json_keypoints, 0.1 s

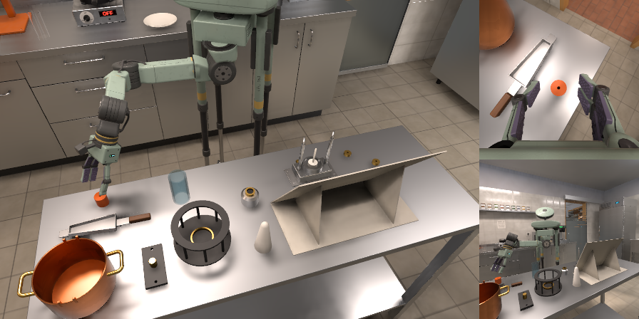R 839 -224 92, 45 -24 -86, -48 -88 0, 68. Base. Camera 1381 363 886, -68 -17 -72, -24 97 0
{"arm": {"points": [785.7, -194.5, 195.1, 860.4, -184.8, 91.7, 818.3, -262.5, 91.8]}, "base": [0.0, 0.0, 0.000]}

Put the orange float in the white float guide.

{"arm": {"points": [787.3, -193.4, 189.2, 862.7, -183.8, 86.4, 820.9, -261.6, 86.4]}}
